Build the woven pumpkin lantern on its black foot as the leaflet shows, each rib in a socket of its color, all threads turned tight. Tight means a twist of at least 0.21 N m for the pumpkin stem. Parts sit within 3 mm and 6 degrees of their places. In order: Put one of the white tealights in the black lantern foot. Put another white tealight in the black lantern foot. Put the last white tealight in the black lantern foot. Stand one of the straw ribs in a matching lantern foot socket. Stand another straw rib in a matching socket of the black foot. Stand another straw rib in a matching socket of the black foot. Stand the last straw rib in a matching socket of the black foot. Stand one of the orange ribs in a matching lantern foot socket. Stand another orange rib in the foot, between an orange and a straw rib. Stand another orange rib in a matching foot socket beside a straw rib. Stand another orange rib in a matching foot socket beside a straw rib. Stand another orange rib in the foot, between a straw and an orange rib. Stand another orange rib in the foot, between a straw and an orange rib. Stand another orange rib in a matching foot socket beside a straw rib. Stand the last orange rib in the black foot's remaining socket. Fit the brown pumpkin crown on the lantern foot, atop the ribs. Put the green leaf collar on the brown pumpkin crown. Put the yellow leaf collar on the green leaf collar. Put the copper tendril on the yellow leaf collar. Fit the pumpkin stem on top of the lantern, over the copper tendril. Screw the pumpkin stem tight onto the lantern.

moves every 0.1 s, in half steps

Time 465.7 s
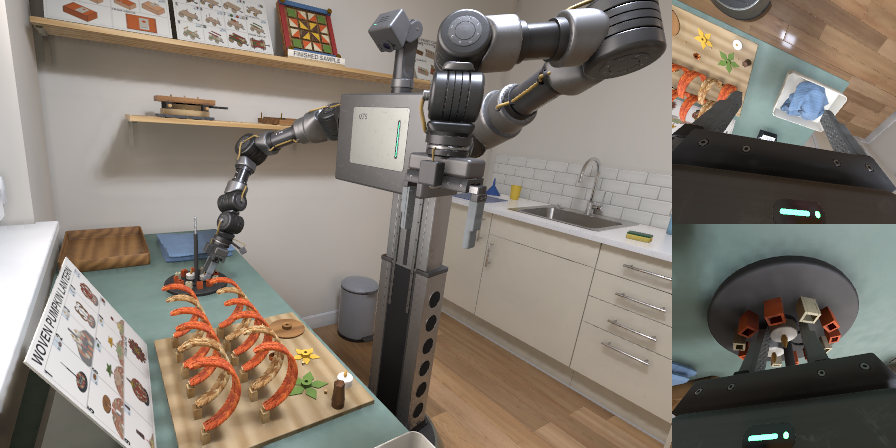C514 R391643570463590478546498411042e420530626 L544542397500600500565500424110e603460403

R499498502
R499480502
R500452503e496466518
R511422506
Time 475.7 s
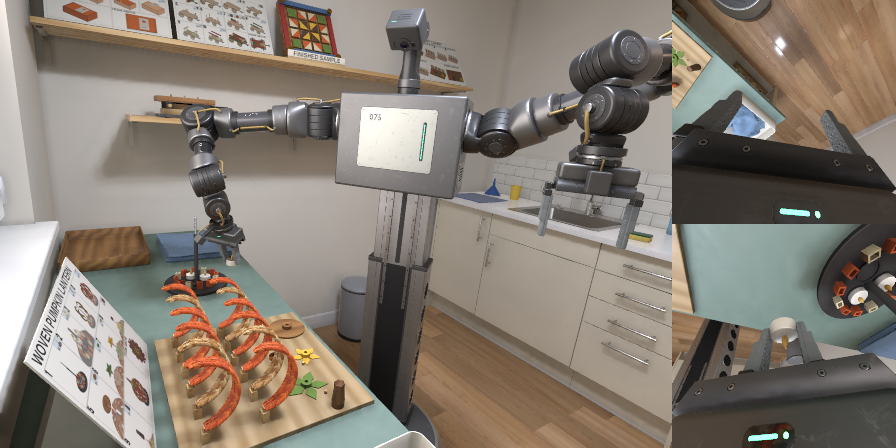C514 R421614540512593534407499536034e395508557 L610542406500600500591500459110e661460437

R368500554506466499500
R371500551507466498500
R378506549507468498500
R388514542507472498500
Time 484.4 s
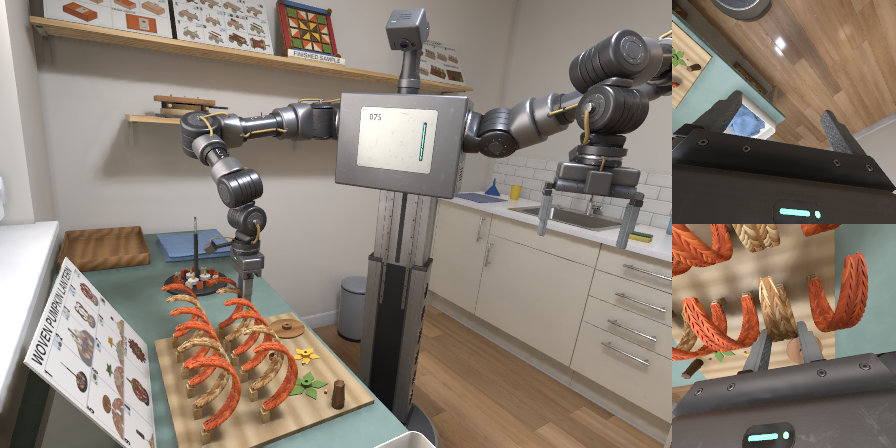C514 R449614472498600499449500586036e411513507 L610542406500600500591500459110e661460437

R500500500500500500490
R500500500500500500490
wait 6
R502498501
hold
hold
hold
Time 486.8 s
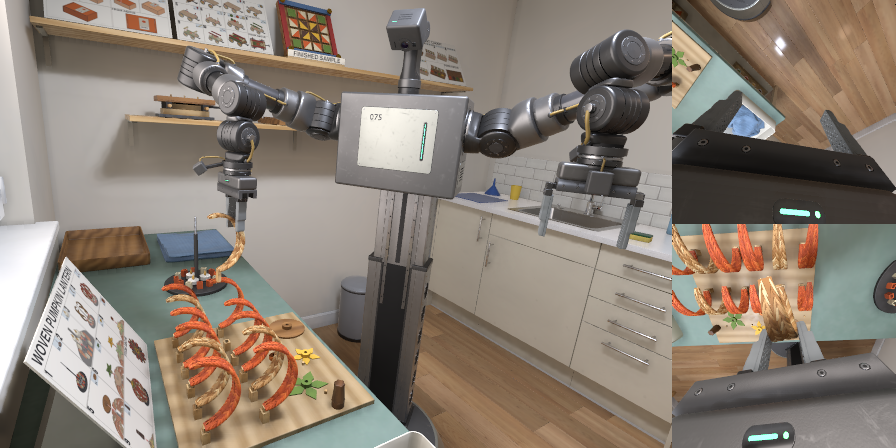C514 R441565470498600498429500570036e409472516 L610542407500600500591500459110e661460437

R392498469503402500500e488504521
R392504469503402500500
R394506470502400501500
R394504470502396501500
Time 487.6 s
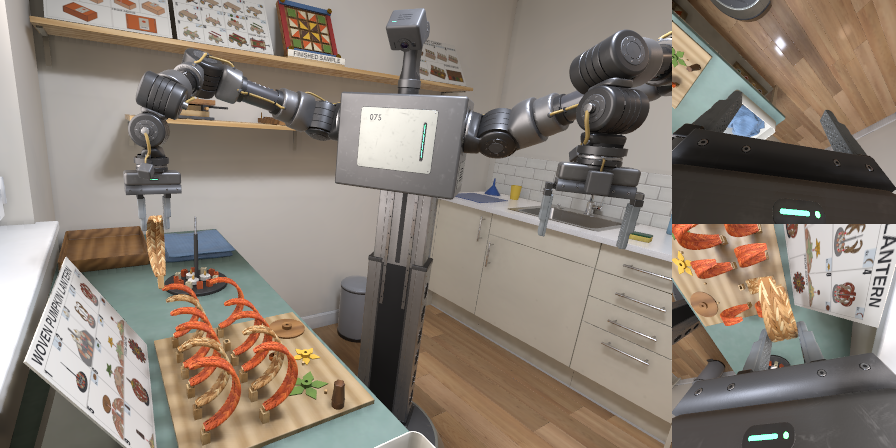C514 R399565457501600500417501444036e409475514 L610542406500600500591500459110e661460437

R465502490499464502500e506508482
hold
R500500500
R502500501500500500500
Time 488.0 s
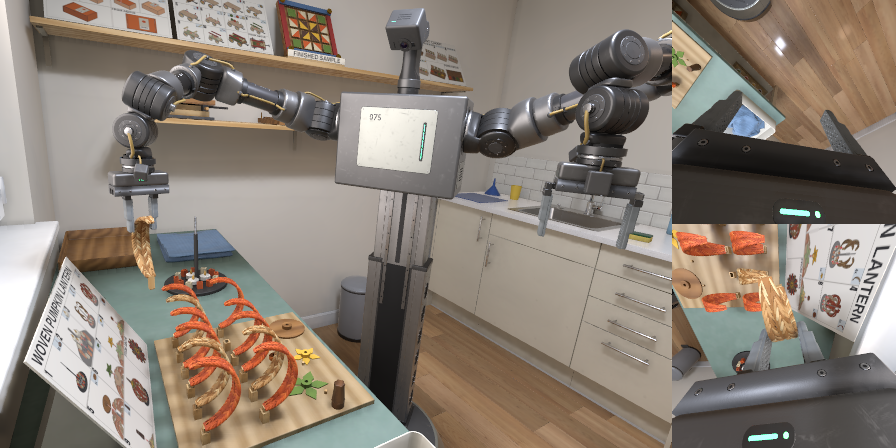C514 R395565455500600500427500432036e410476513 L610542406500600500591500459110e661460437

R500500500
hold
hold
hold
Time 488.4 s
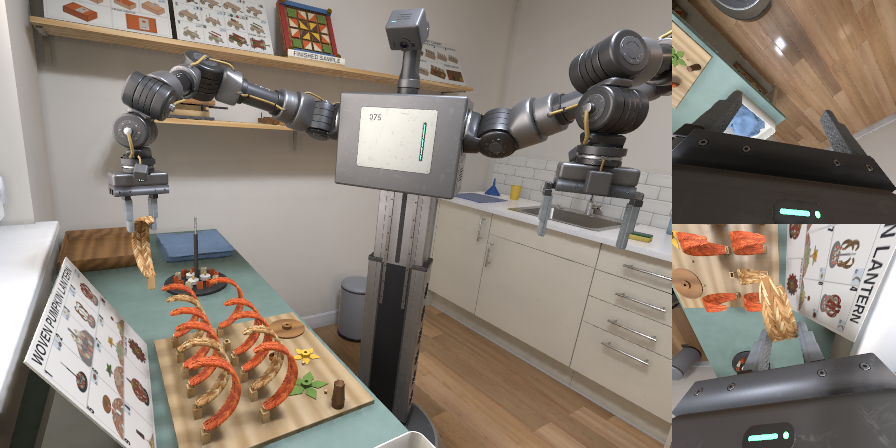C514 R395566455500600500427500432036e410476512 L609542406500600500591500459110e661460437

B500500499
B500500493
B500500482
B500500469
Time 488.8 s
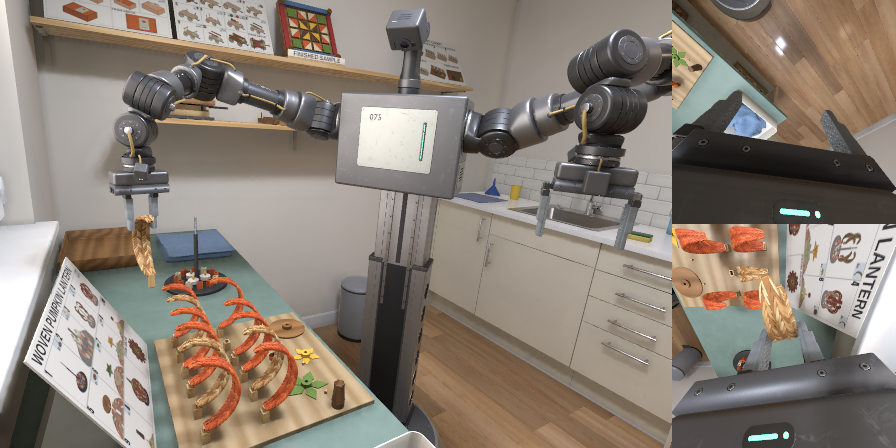C514 R393565459500600500425500433036e409476515 L607542405500600500590500457110e659460435

R495502503 L494498501 B500500457
B500500447
R496500505 L494498501 B500500439
R499500504 B500500431
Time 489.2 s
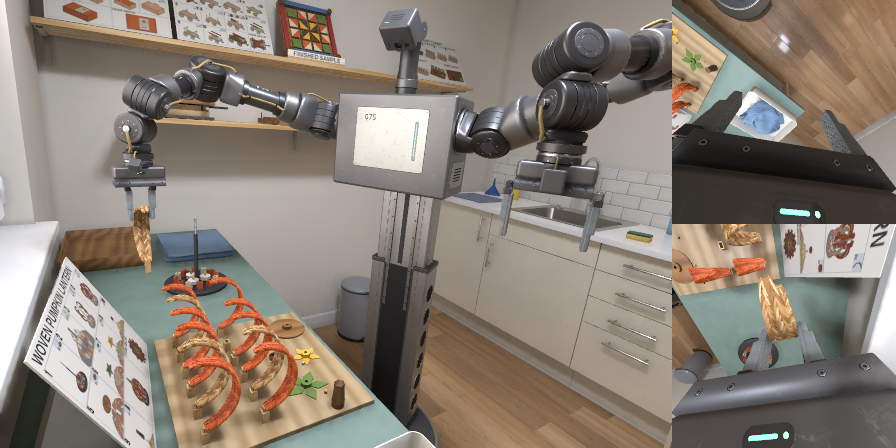C514 R383566479500600500418500443036e406476537 L589542400500600500585500447110e641460421

L499500502 B500500425
B500500419
B500500418
B500500416
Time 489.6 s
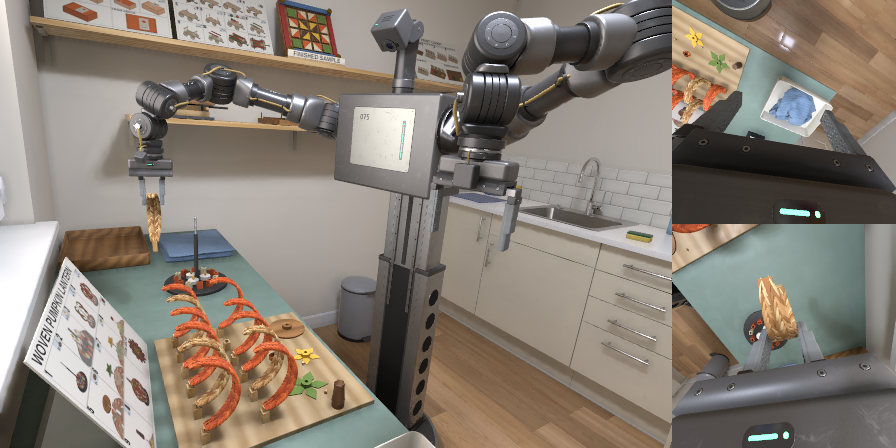C514 R371566524500600500406500465036e407476571 L551542396500600500569500427110e610460405

R500500503 B500500418
B500500421
B500500426
B500500431
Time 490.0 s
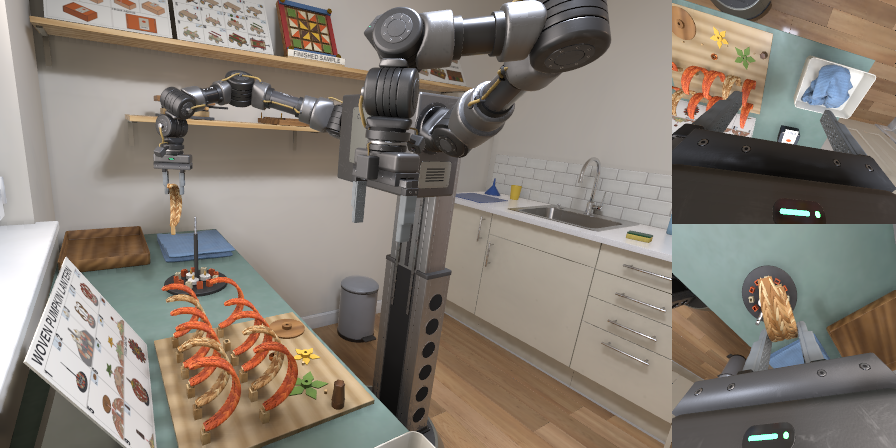C514 R371566567500600500401500487036e416476604 L517542402500600500551500414110e576460397

R501498498 B500500439
B500500449
R500498497 B500500459
R501498496 L502500497 B500500470
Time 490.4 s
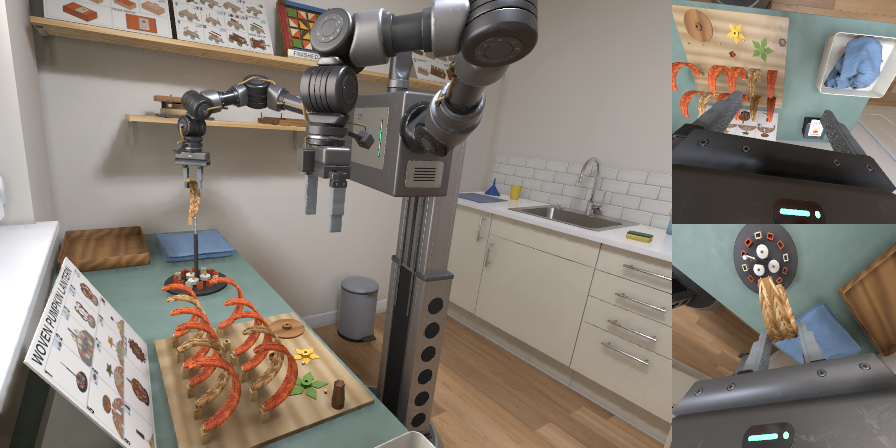C514 R375566592500600499400500501036e426476625 L496542409500600500538500407110e553460395

B500500482
R501498496 L505500497
R501498496
hold
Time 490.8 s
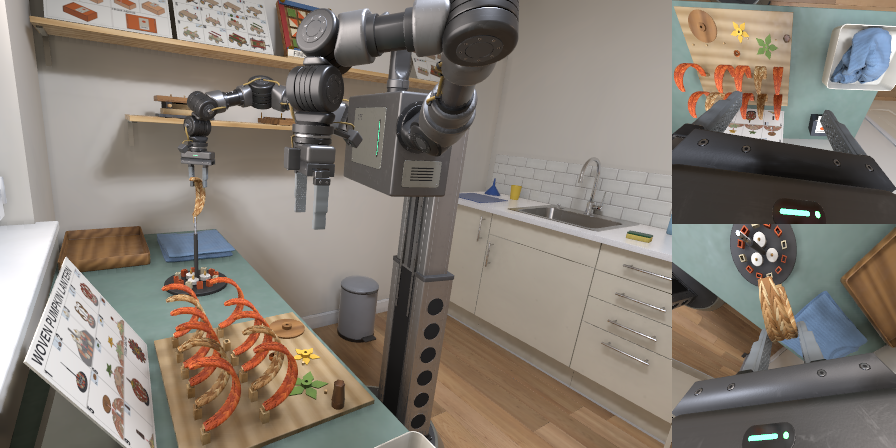C514 R377565600500600500400500506036e429476629 L491542411500600500534500406110e548460395

R501500498
hold
hold
L500500500
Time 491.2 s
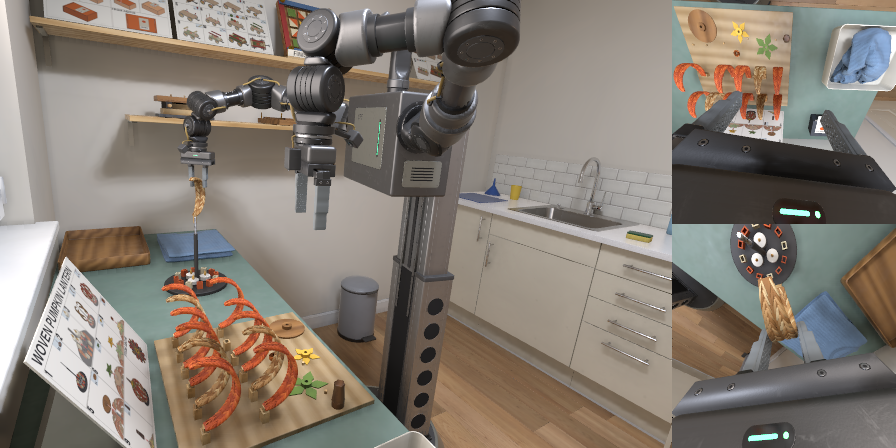C514 R377566599500600500400500505036e428476628 L491542411500600500534500406110e549460395

hold
hold
hold
R517500491
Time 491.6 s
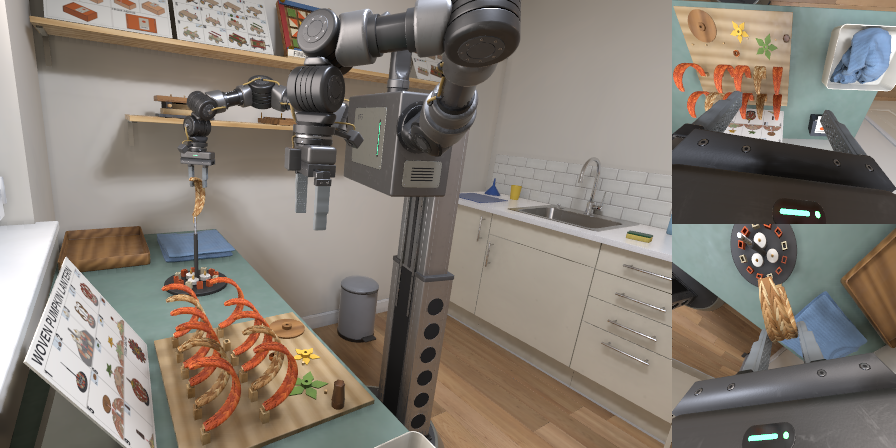C514 R377565599500600500400500505036e428476628 L491542411500600500534500406110e549460395

R533504480502498501500
R543522475502496501500
R540544475
R525574484500498500500
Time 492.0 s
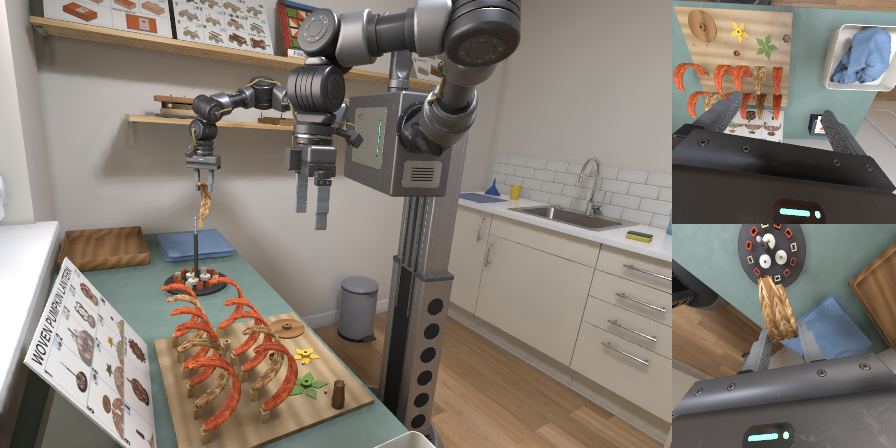C514 R384570595499600501400499504036e429478631 L491542411500600500534500406110e549460395

R509594495e489566504
R500602500e489574501
R499598502
R500586500
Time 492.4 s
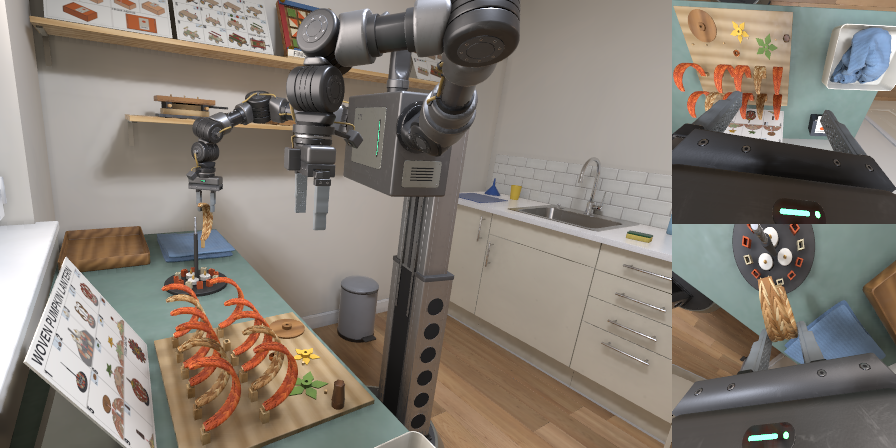C514 R385587594500600501400500503036e426491630 L491542411500600500534500406110e549460395

R502572501
R502554501
R502542501
R500526500
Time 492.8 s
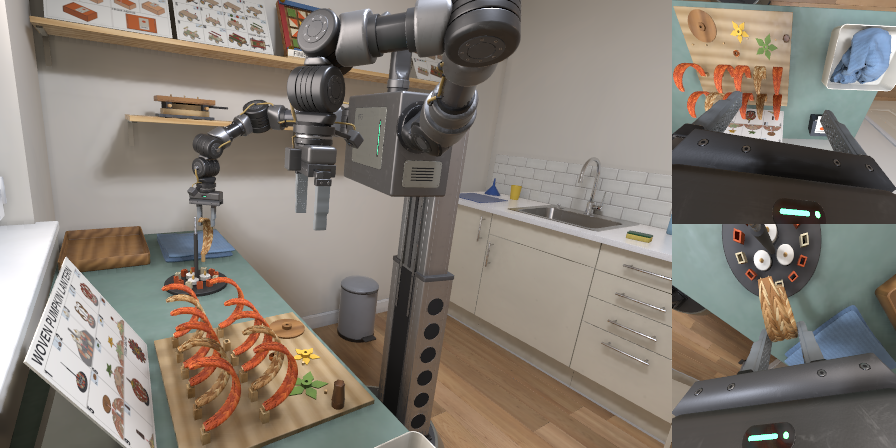C514 R386602594499600501400499503036e425499628 L491542411500600500534500406110e549460395

R500516500
R500506500
hold
hold
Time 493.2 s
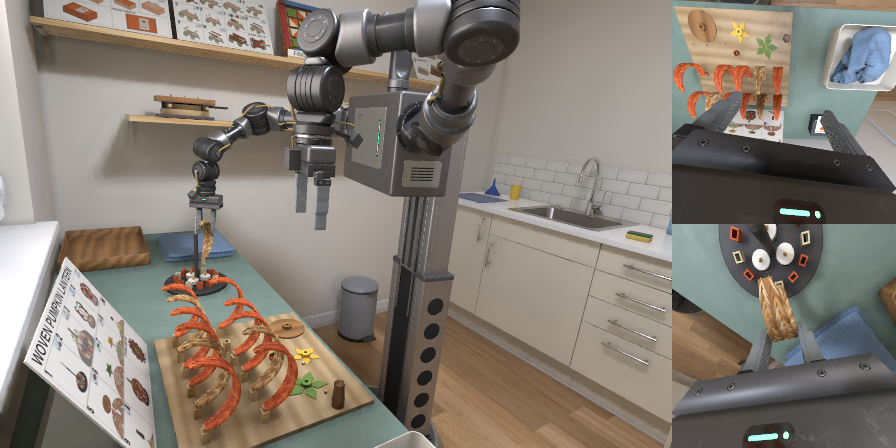C514 R386604594499600501400499503036e425501627 L491542411500600500534500406110e549460395

hold
hold
R500506500
R500512500500502500500
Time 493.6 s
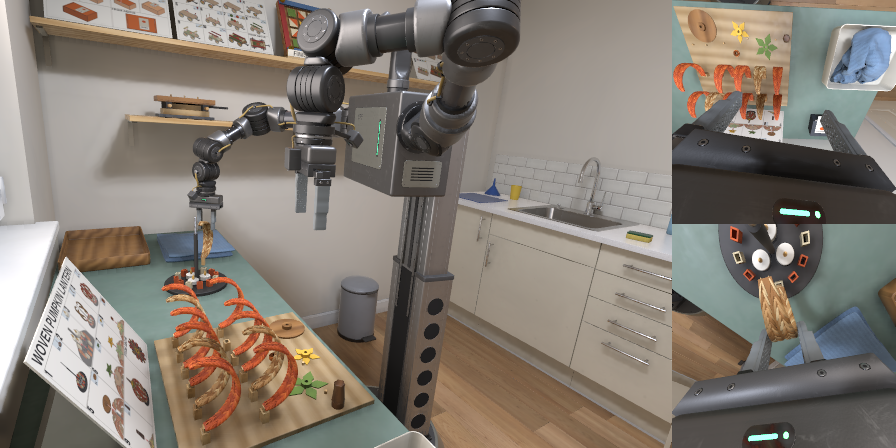C514 R386605594499600501400499503036e425501627 L491542411500600500534500406110e549460395

R503516500
R500516500
R500518500
R500522500
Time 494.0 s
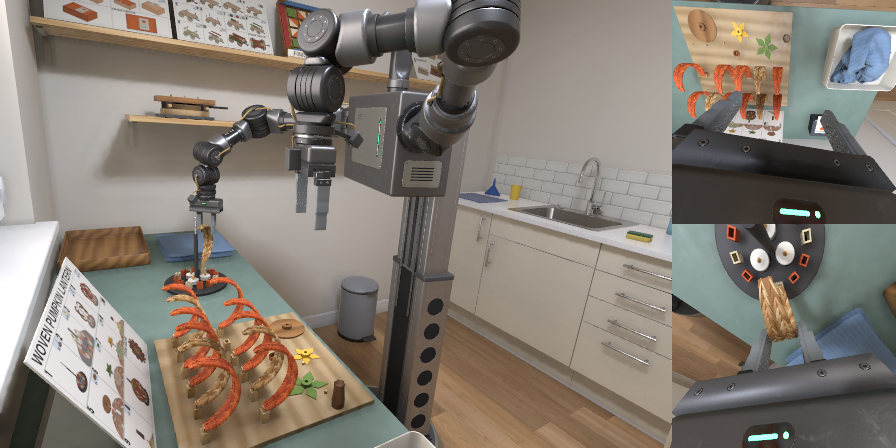C514 R386608594499600501400499504036e425503626 L491542411500600500534500406110e549460395

R500528500
R500530500
R502520501
hold
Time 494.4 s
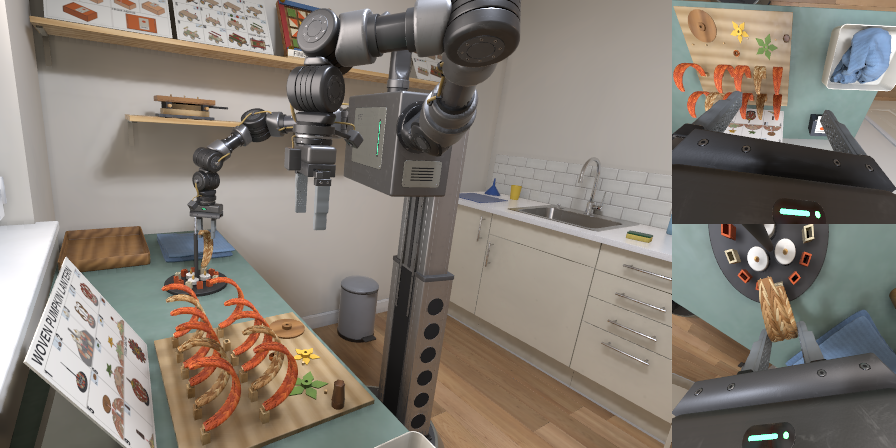C514 R386613594499600501400499504036e425507625 L491542411500600500534500406110e549460395

hold
R500502500500500500510
R500502500500500500505
hold
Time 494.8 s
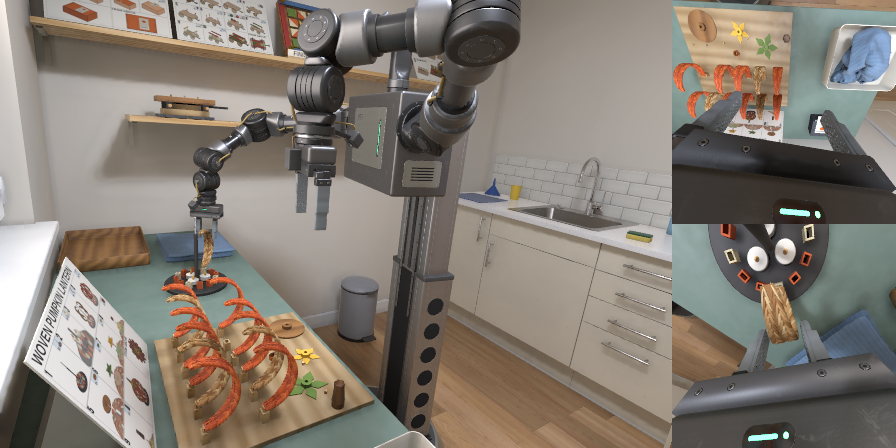C514 R386613594499600501400499504041e425507625 L491542411500600500534500406110e549460395

hold
R500486500
R500464500
R501438498
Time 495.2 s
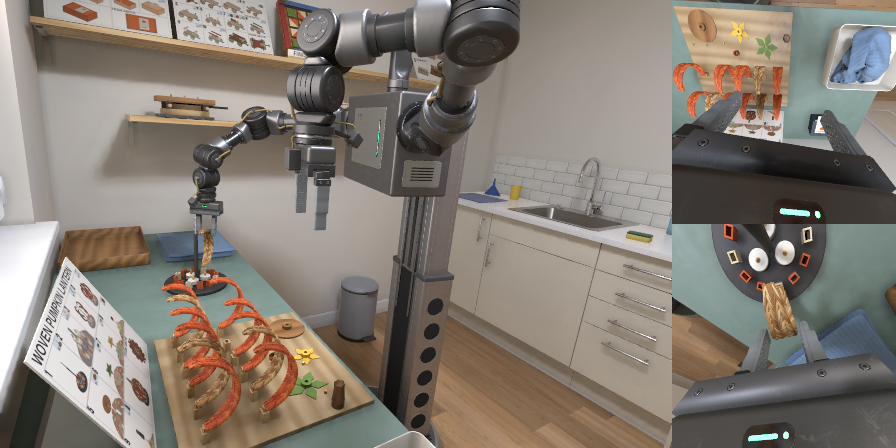C514 R386609594499600501400499504041e425505626 L491542411500600500534500406110e549460395

R505418497500502500500
R524420476500516500512
R559444444500536500500
R582474415500554500500e495488486
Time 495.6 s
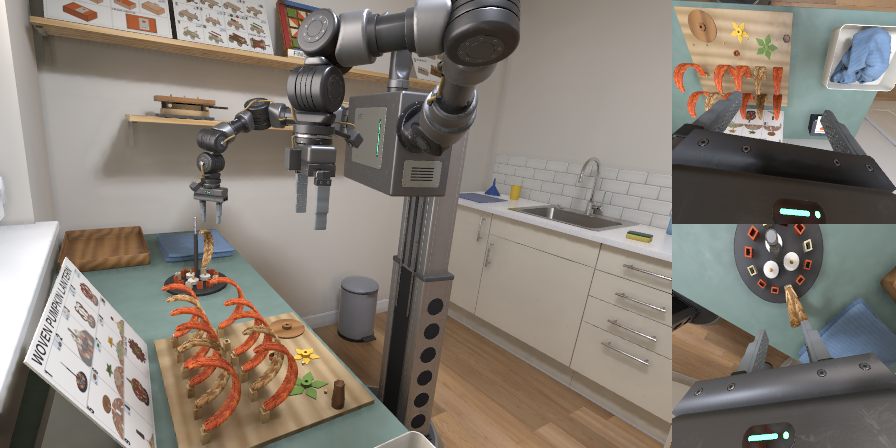C514 R394595587498600501402498521052e426496630 L491542411500600500534500406110e549460395

R583492395497564500500
R569500379497568500500
R554504370497568500500
R534504366498568499500
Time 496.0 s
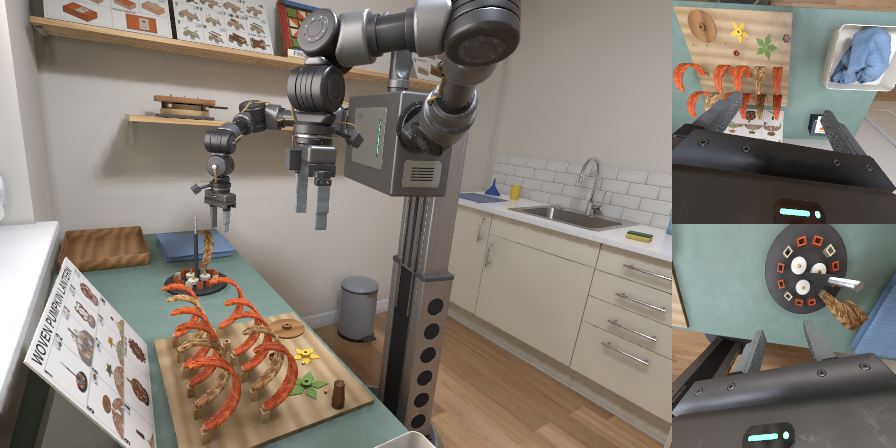C514 R407595562498600500422498563053e423499618 L491542411500600500534500406110e549460395

R515504364498566499500
R499502362499564502500
R485502361499562502500e509514359
R472502367497558500500e518502357
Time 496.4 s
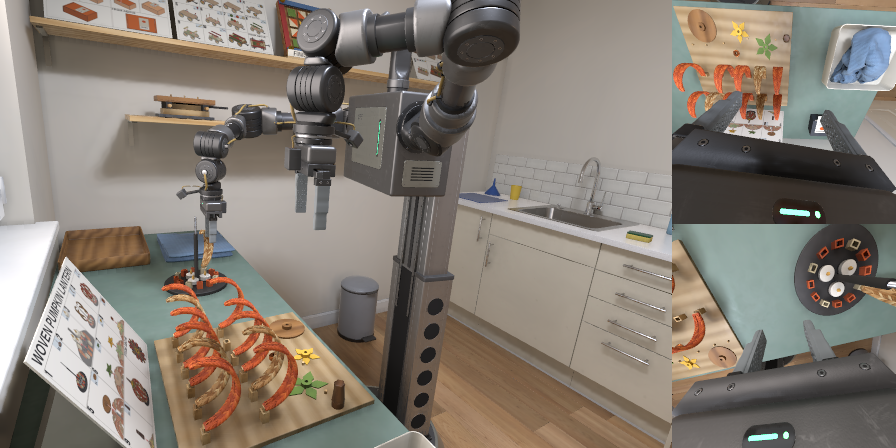C514 R406596534498600500458499591053e423503591 L491542411500600500534500406110e549460395

R464502378497552500500e530500361
R462502399498540503500
R468500421498530503500
R479500456499518502500
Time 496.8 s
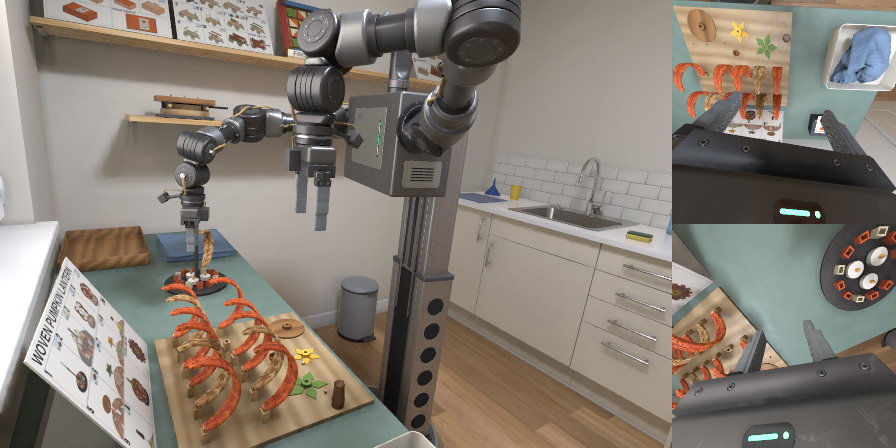C514 R400596515498600499484500599053e430505566 L491542411500600500534500406110e549461395

R489500481
hold
hold
hold
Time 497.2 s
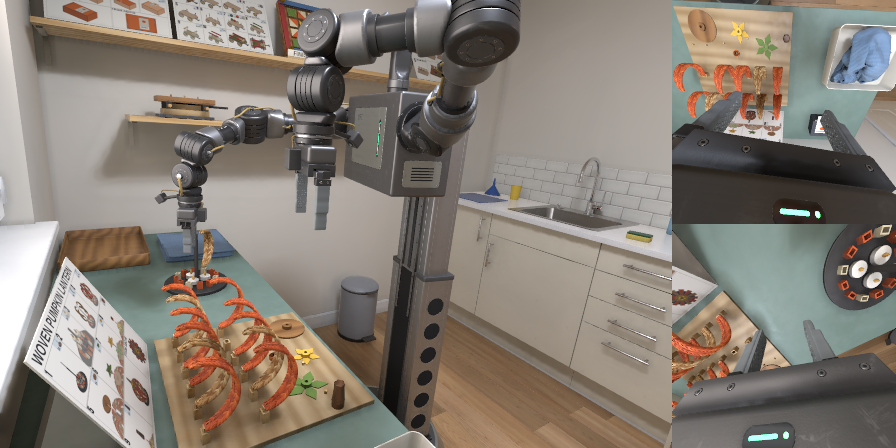C514 R399596514497600499485500599053e432505562 L491542411500600500534500406110e549461395

hold
B500500501
B500500509
B500500523
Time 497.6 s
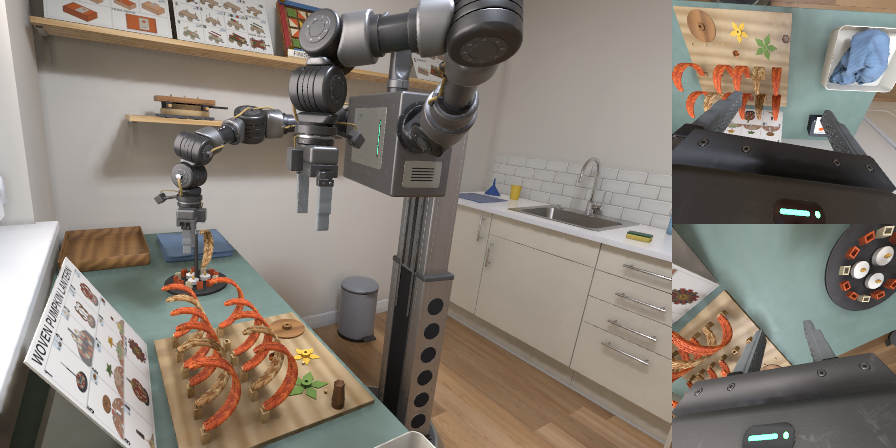C514 R400596511497600499483500599053e432505561 L493542410500600500535500406110e550461395

L503500500 B500500540
R504498495 L505500497 B500500555
B500500565
L505500497 B500500572
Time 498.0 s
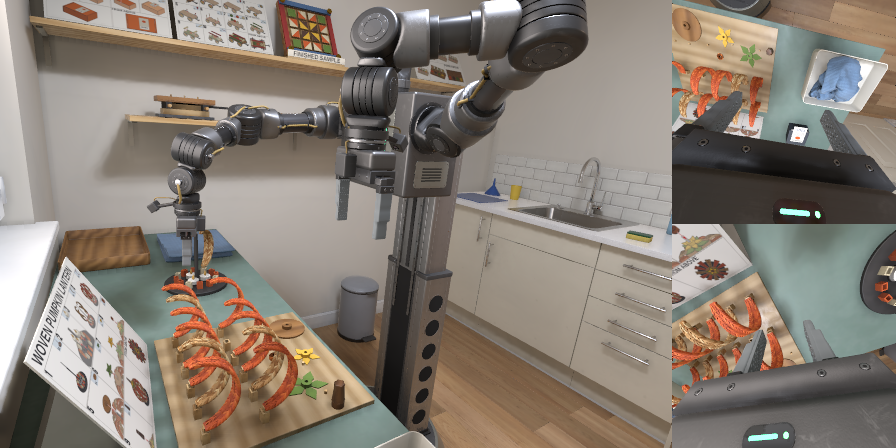C514 R408596486497600499468500595053e432505543 L516542401500600500550500413110e572461396

B500500572
B500500568
R499500502 B500500560
R499500502 B500500547
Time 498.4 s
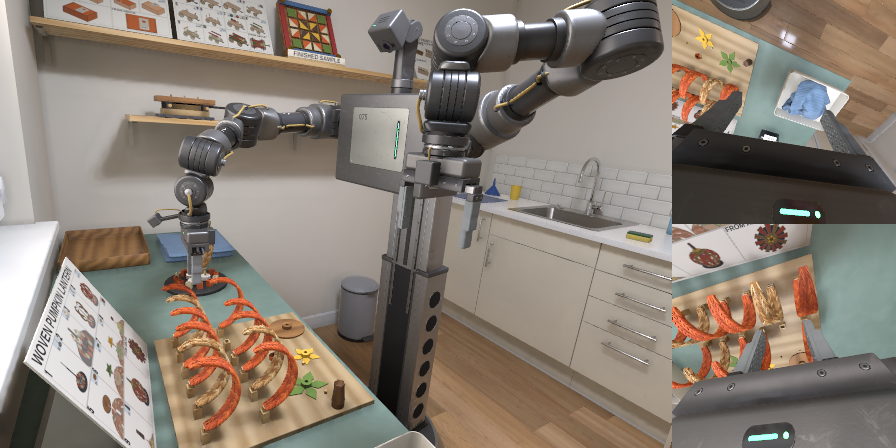C514 R422596460498600498451500587053e435505519 L545542397500600500565500424110e602461402

B500500532
R496500505 L496500502 B500500515
R493500505500502500500 L493498502
hold
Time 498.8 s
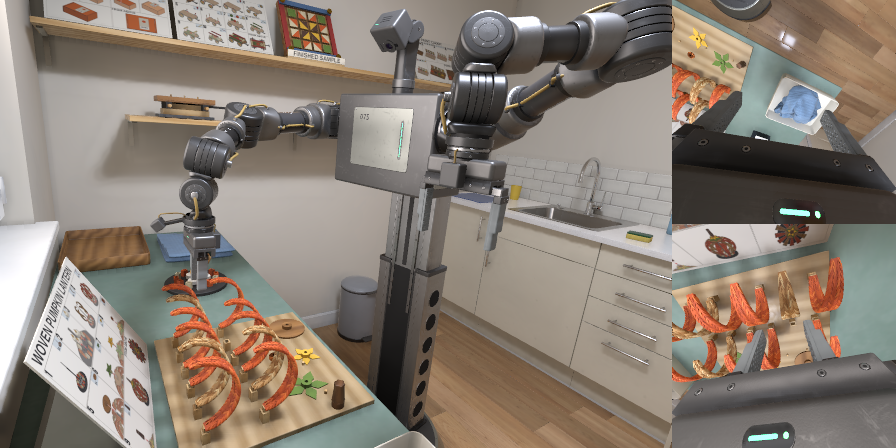C514 R426596455497600499448500585053e437505512 L551542396500600500568500427110e610461405

hold
hold
hold
R497520508500502500500
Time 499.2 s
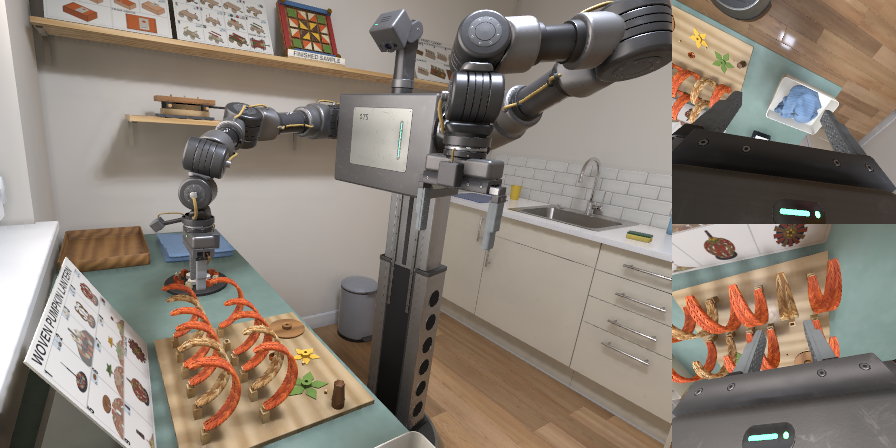C514 R426596455497600498448500585053e437505512 L550542396500600500568500427110e609461405

R490544515
R490566515500502500500
R495572506
R500562500
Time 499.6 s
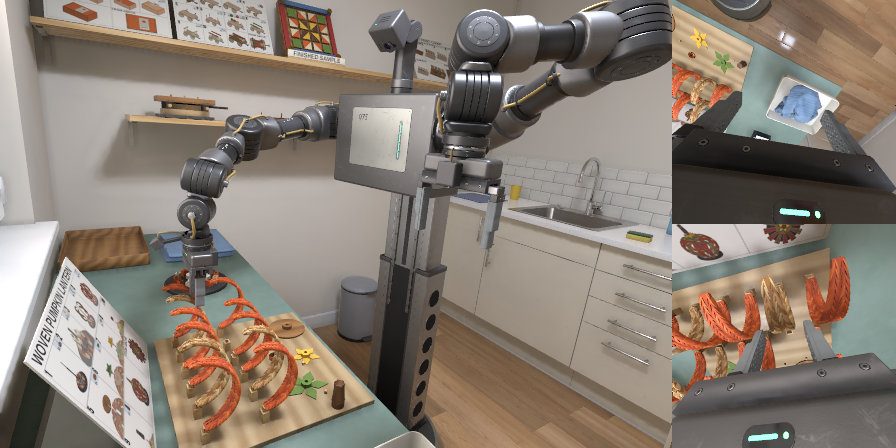C514 R424609457498600499449500586053e438513513 L550541397500600500568500427110e609461405

R501542498
R500522500
R502508501
R499500502
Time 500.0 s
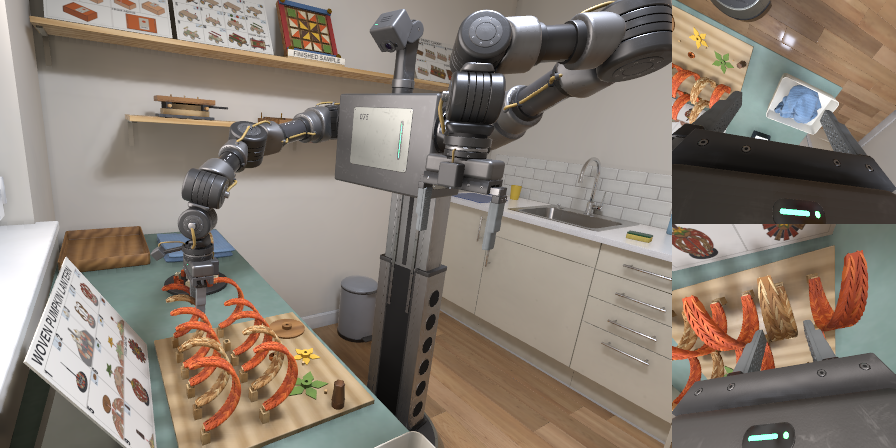C514 R424614457497600499449500586053e441518512 L550542396500600500568500427110e609461405

R499500502500500500460
R498500499500500500460
R501500498500500500460
R500498500500500500463
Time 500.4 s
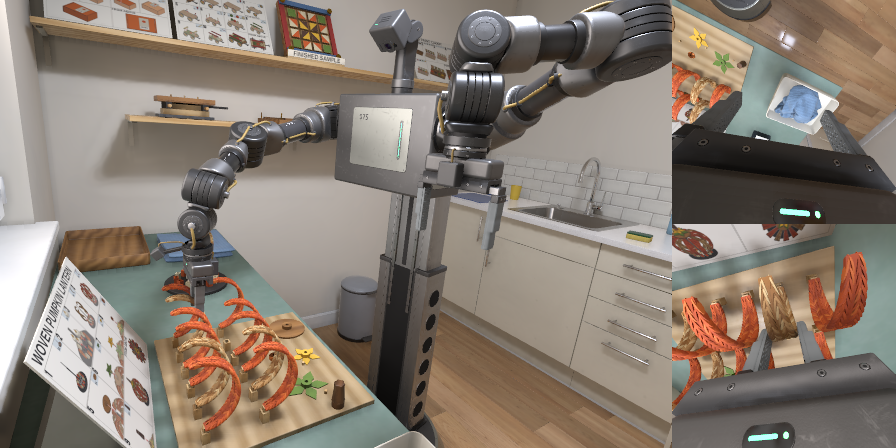C514 R424614457497600499449500586036e441518511 L550542396500600500568500427110e609461405

hold
hold
hold
R500482500
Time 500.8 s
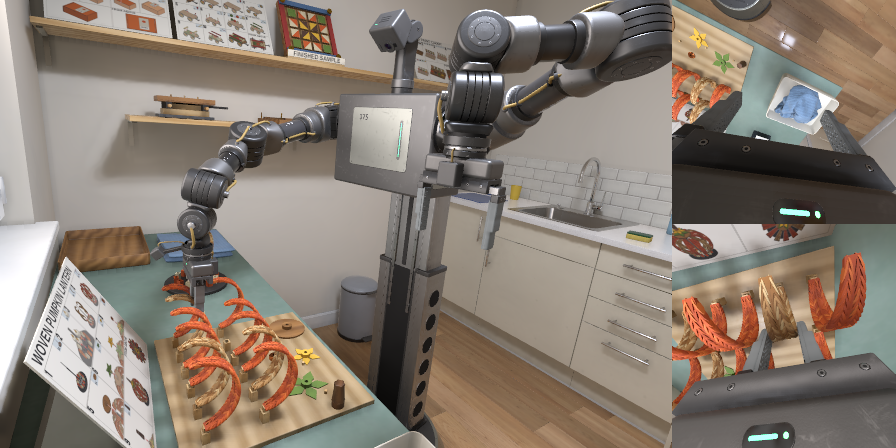C514 R424613457498600499449500586036e441518512 L550542397500600500568500427110e609461405

R500462500
R500442500
R502430501
R502408501
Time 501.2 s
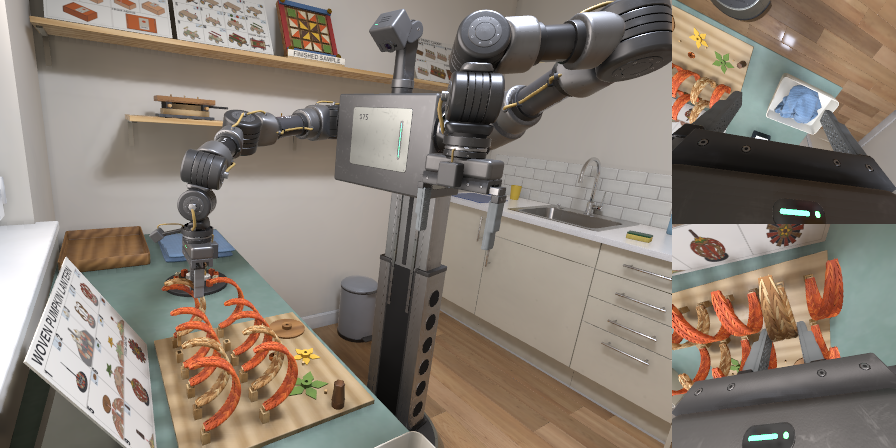C514 R424601457497600498449500586036e436510514 L550542396500600500568500427110e609461405

R502390501e479416511
R499372502e483396512
R499370504500504500500e494392511
R490376520500520500500e487396526
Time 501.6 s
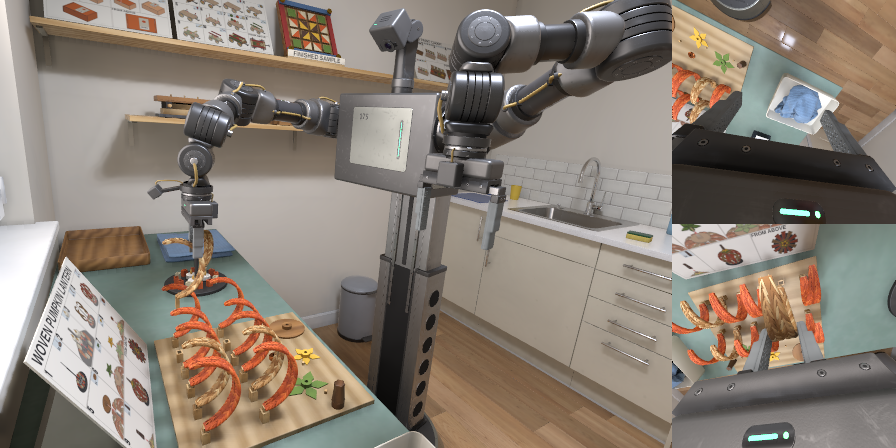C514 R424579457497600498450500586036e433491517 L550542396500600500568500427110e609460405

R477392543501540498500e478406544
R455430577500568497500e453434573
R440474603498592496500e438462592
R433498615498606496500e430488608
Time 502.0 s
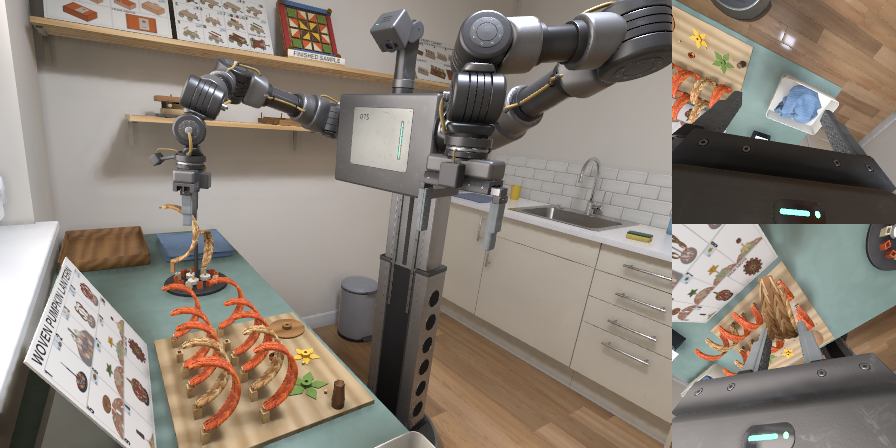C514 R414564473497600499501501600036e424476530 L551542396500600500568500427110e609461405

R433502615498608496500e441490604
R434502616500610497500e449498605
R436500615500610500500e456500605
R437502613500608500500e465498602
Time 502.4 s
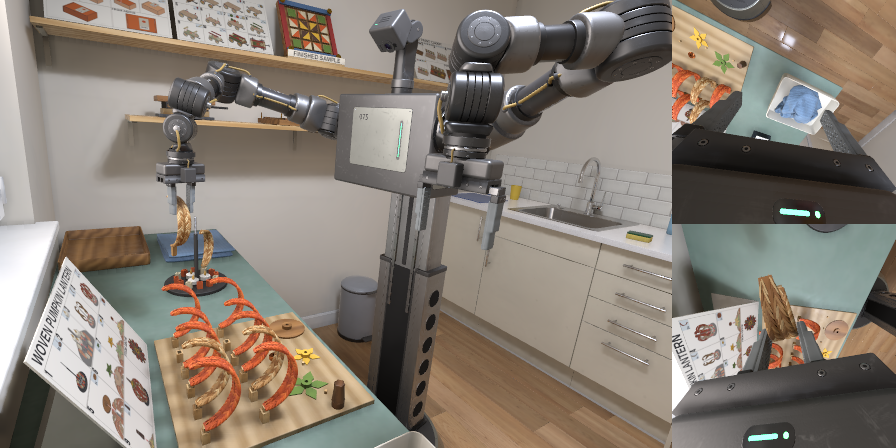C514 R401564497498600499570502571036e412476552 L550542396500600500568500427110e609461405

R437500613498606499500e472500600
R436502615500608497500e476510598
R436502615500608497500e482510598
R434502613500608500500e490502591
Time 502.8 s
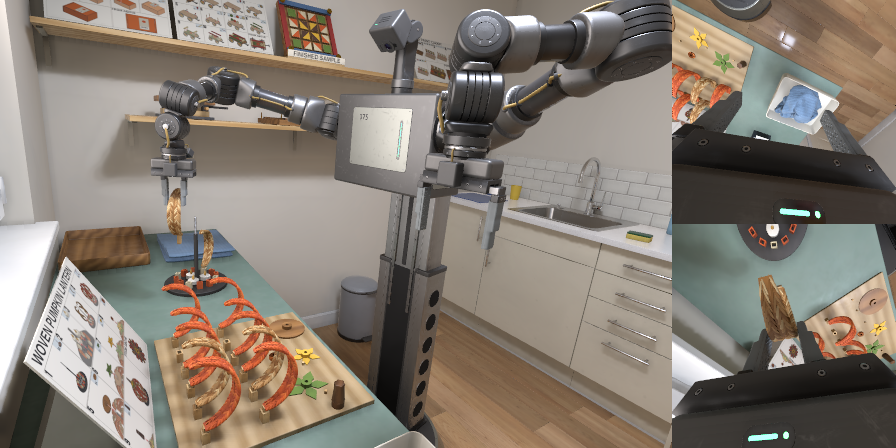C514 R387565520499600500600501502036e407477573 L550541397500600500568500427110e610461405

R435502612500606500500e495504585
R436500610500606500500
R437502613500608500500
R437502613500608500500
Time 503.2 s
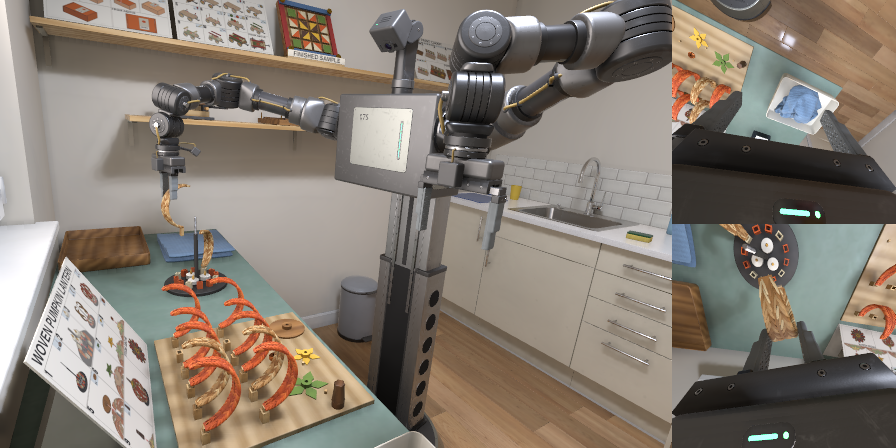C514 R373565542499600500574500432036e406479590 L550542396500600500568500427110e610461405

R435504612500606500500e506504558
R439502607501600498500e507500543
R445500596502592501500e504506534
R459500575502572501500
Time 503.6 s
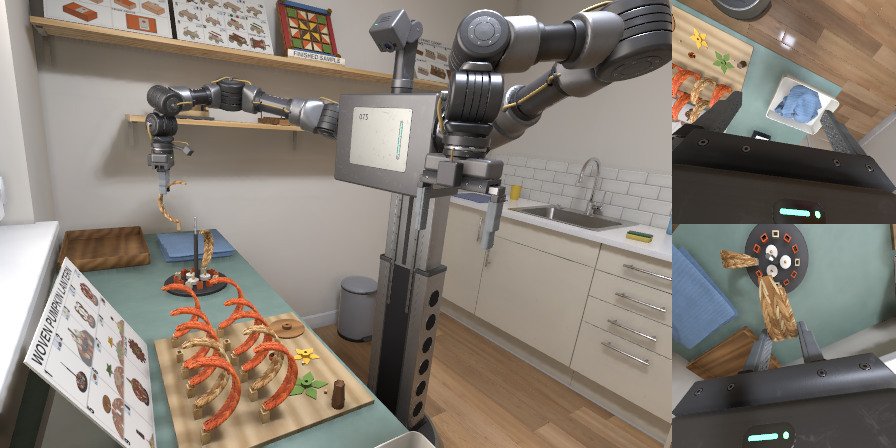C514 R362565562500600500520500402036e407481600 L550541397500600500568500427110e609461405

R469500552502550501500
R483500528500528500500
hold
hold
